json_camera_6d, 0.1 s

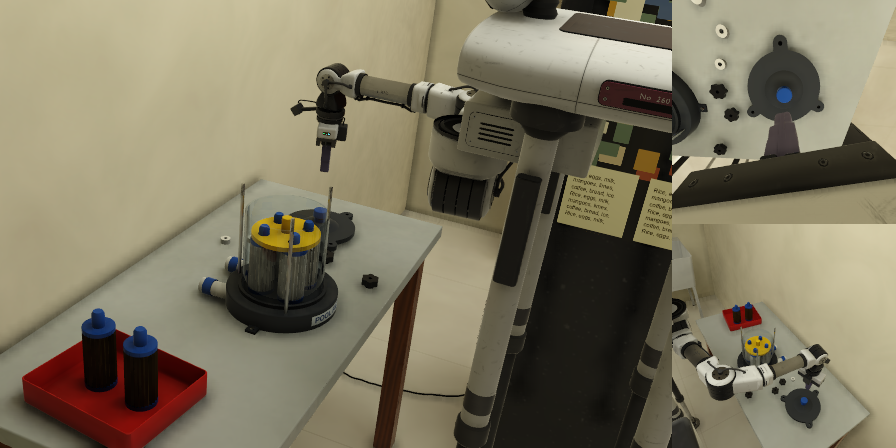R -28 -143 1898, -10 89 45, 9 -45 89, 0. Base. Camera 880, 9 -90 -43
{"arm": {"position": [-0.028, -0.143, 1.898], "rotation": [-0.991, -0.130, 0.033, 0.088, -0.446, 0.891], "gripper": 0.000}, "base": [0.000, 0.000, 0.000]}

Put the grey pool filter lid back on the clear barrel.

{"arm": {"position": [-0.030, -0.113, 1.913], "rotation": [-0.991, -0.129, 0.034, 0.088, -0.444, 0.892], "gripper": 0.040}, "base": [0.000, 0.000, 0.000]}
